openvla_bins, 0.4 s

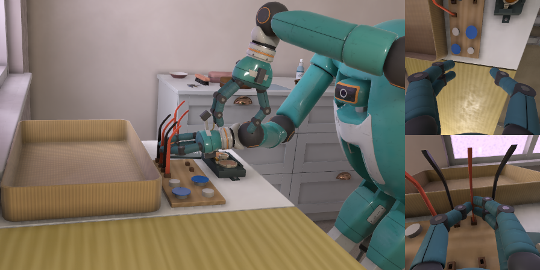R -98 35 1187, -98 15 -16, -19 -28 94, 0, tips 0 -8 145, 12 7 146, -12 8 146. L 74 -27 1005, -32 92 22, 90 22 37, 64, tips 0 41 145, 12 -40 146, -12 -40 147. Base. Camera 432, 7 -96 -28

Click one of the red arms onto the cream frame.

129 121 126 128 128 128 0 128 131 125 128 125 126 128 124 126 128 128 128 128 128 128 130 128 128 128 128 128 128 128 128 128 128 128 128
